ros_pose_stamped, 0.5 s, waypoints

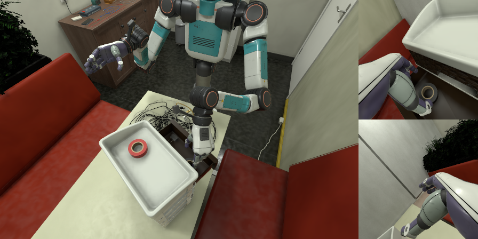R 515 -221 466, 87 46 -17, 48 -87 10, 93, tips 15 -10 122, 21 103 119, 4 105 123, -13 105 119, -28 101 98. L 606 169 259, 19 -22 -96, -76 -65 0, 46, tips 15 -3 121, 15 -91 122, 7 -36 87, -9 -31 79, -18 -32 70. Camera 851 256 826, -53 -28 -80, -44 90 -2
right_pose: {position: {x: 0.5146, y: -0.2207, z: 0.4660}, orientation: {x: -0.734, y: -0.219, z: -0.631, w: 0.122}}
right_gripper: {position: 0.0931}
right_thumb: {thumb_x: 0.0148, thumb_y: -0.0097, thumb_z: 0.1220}
right_index: {index_x: 0.0213, index_y: 0.1034, index_z: 0.1191}
right_middle: {middle_x: 0.0039, middle_y: 0.1051, middle_z: 0.1229}
right_ring: {ring_x: -0.0126, ring_y: 0.1054, ring_z: 0.1195}
right_little: {little_x: -0.0284, little_y: 0.1015, little_z: 0.0984}
left_pose: {position: {x: 0.6065, y: 0.1691, z: 0.2592}, orientation: {x: 0.898, y: -0.416, z: 0.132, w: 0.062}}
left_gripper: {position: 0.0460}
left_thumb: {thumb_x: 0.0151, thumb_y: -0.0029, thumb_z: 0.1215}
left_index: {index_x: 0.0149, index_y: -0.0913, index_z: 0.1216}
left_middle: {middle_x: 0.0065, middle_y: -0.0365, middle_z: 0.0869}
left_ring: {ring_x: -0.0086, ring_y: -0.0312, ring_z: 0.0786}
left_little: {little_x: -0.0183, little_y: -0.0324, little_z: 0.0704}

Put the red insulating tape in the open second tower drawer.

right_pose: {position: {x: 0.5143, y: -0.2207, z: 0.4663}, orientation: {x: -0.734, y: -0.219, z: -0.631, w: 0.122}}
left_pose: {position: {x: 0.6016, y: 0.1312, z: 0.3643}, orientation: {x: 0.876, y: -0.416, z: 0.220, w: 0.105}}
left_thumb: {thumb_x: 0.0150, thumb_y: -0.0030, thumb_z: 0.1215}
left_middle: {middle_x: 0.0066, middle_y: -0.0366, middle_z: 0.0866}
left_ring: {ring_x: -0.0086, ring_y: -0.0311, ring_z: 0.0783}
left_little: {little_x: -0.0182, little_y: -0.0322, little_z: 0.0701}
